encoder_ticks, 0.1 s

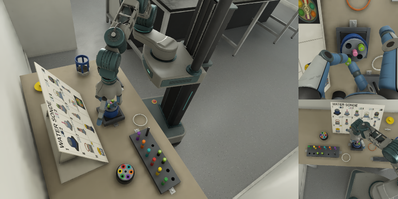R joints 54 -110 46 75 0 58 -91, 423 261 115, 0 0 -100, -84 54 0, 7, tips 0 -14 157, 98 0 155, 0 13 157, -109 0 151. Torso joints 590. Camera 525 795 819, -32 -57 -76, -94 31 16
2666,793,2576,2904,2049,2713,1012,7,0,-14,157,98,0,155,0,13,157,-109,0,151,590

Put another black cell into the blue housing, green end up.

2665,793,2583,2907,2049,2703,1012,0,0,3,147,97,0,156,0,-15,138,-109,0,150,590
